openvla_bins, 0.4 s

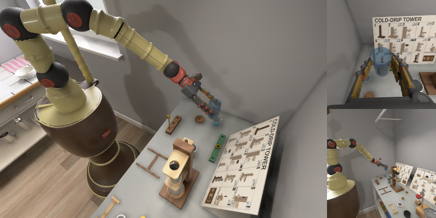R 246 -8 800, 75 65 9, -50 66 -55, 56. Base. Camera 838, -8 -67 -74

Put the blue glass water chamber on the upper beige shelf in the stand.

72 128 85 128 133 134 94 128 128 128
